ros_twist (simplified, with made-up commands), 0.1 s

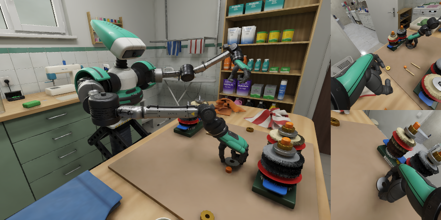R 703 -169 27, -2 8 -100, 97 26 1, 30, tips 15 15 124, 15 77 125, 7 44 72, -10 40 64, -21 39 57. L 645 222 230, -23 -36 -91, -83 55 -1, 24, tips 16 -20 107, 16 -74 108, 6 -43 74, -10 -40 66, -21 -39 60. Base. Camera 734 -709 413, -46 82 -35, 88 48 -3

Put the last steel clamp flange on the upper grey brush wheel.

right_twist: {linear: {x: -0.002, y: 0.003, z: 0.068}, angular: {x: 0.00, y: 0.00, z: 0.00}}
right_gripper: {position: 0.015}
right_thumb: {thumb_x: 0.000, thumb_y: 0.011, thumb_z: -0.001}
right_index: {index_x: 0.000, index_y: 0.000, index_z: 0.000}
right_middle: {middle_x: 0.000, middle_y: 0.000, middle_z: -0.012}
right_ring: {ring_x: 0.001, ring_y: -0.001, ring_z: -0.018}
right_little: {little_x: 0.006, little_y: 0.001, little_z: -0.013}
left_twist: {linear: {x: 0.000, y: 0.000, z: 0.000}, angular: {x: 0.00, y: 0.00, z: 0.00}}
left_gripper: {position: 0.024}
left_thumb: {thumb_x: 0.000, thumb_y: 0.000, thumb_z: 0.000}
left_index: {index_x: 0.000, index_y: 0.000, index_z: 0.000}
left_middle: {middle_x: 0.000, middle_y: 0.000, middle_z: 0.000}
left_ring: {ring_x: 0.000, ring_y: 0.000, ring_z: 0.000}
left_little: {little_x: 0.000, little_y: 0.000, little_z: 0.000}
cmd_vel: {linear: {x: 0.000, y: 0.000}, angular: {z: 0.00}}
